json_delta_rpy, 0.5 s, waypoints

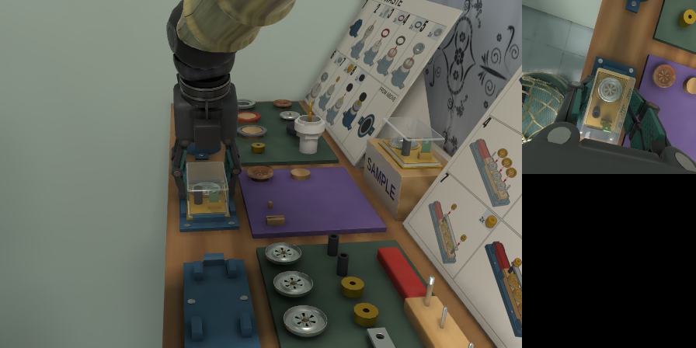R 459 337 42, -2 31 -95, 100 6 0, 55. Camera 476 -387 369, 8 91 -41, 100 -8 2

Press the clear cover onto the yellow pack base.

{"arm": {"position": {"x": 0.2, "y": 0.1, "z": 3.3}, "rotation": {"roll": -0.6, "pitch": 0.1, "yaw": 0.0}, "grip": 0.40}}
